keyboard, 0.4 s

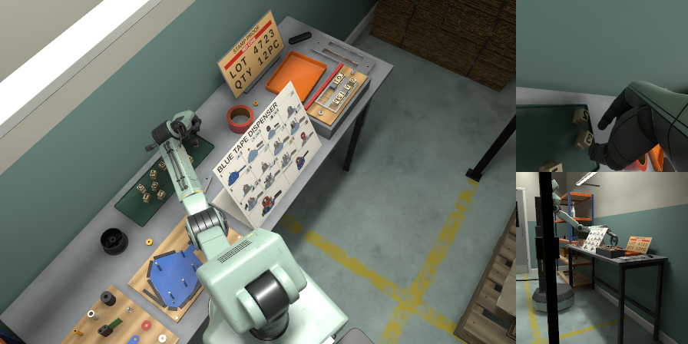R -265 1387 946, 33 94 8, -11 -5 99, 14, tips 20 33 149, 21 80 150, 8 52 90, -13 48 80. Base. Camera 2296, -2 87 50, 100 2 0

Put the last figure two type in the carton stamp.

> a1 f16 e1 x1
